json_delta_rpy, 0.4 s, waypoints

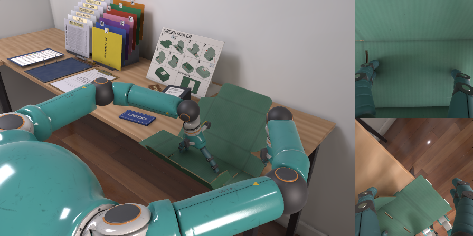R 663 -245 798, 6 -5 -100, -66 -75 0, 126, tips 0 -84 140, 12 83 141, -12 83 142. L 615 22 772, 25 -1 -97, -9 -100 -1, 126, tips 0 85 140, 12 -78 143, -12 -85 140. Base. Camera -106 -547 1487, 63 59 -51, 68 -73 0

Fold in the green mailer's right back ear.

{"right": {"position": {"x": -58.2, "y": 31.5, "z": 5.5}, "rotation": {"roll": 0.0, "pitch": 0.3, "yaw": 0.2}, "thumb": {"thumb_x": 0.0, "thumb_y": 0.7, "thumb_z": 0.4}, "index": {"index_x": 0.0, "index_y": -0.6, "index_z": -0.2}, "middle": {"middle_x": 0.0, "middle_y": 0.5, "middle_z": -0.6}}, "left": {"position": {"x": -1.2, "y": 1.6, "z": -11.8}, "rotation": {"roll": 1.2, "pitch": 0.4, "yaw": 0.0}, "thumb": {"thumb_x": 0.0, "thumb_y": -7.7, "thumb_z": 4.2}, "index": {"index_x": 0.0, "index_y": -0.2, "index_z": 0.7}, "middle": {"middle_x": 0.0, "middle_y": 6.7, "middle_z": 4.0}}}
